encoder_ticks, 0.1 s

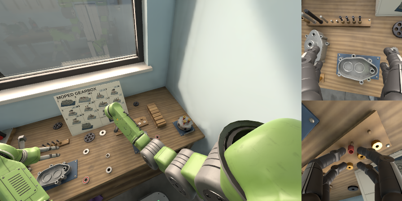R joints -21 24 15 64 129 116 108, 606 -50 39, 21 -15 -97, 61 80 0, 22, tips 18 -19 147, 18 19 147, -18 19 146, -18 -19 146. L joints 26 -27 78 66 145 113 -152, 512 394 165, 40 14 -91, 3 -99 -15, 126, tips 18 74 147, 18 -74 147, -18 -74 147, -18 74 147. Torso joints 786. Base. Camera 107 -31 774, 63 -28 -72, -41 -91 0
1805,2319,2219,2777,3511,3370,3278,22,18,-19,147,18,19,147,-18,19,146,-18,-19,146,2341,1745,2936,2800,3701,3335,314,126,18,74,147,18,-74,147,-18,-74,147,-18,74,147,786,0,0,2048

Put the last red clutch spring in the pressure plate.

1805,2317,2217,2778,3515,3363,3282,22,18,-19,147,18,18,147,-18,19,146,-18,-18,146,2341,1745,2936,2800,3701,3335,314,126,18,74,147,18,-74,147,-18,-74,147,-18,74,147,786,0,0,2048
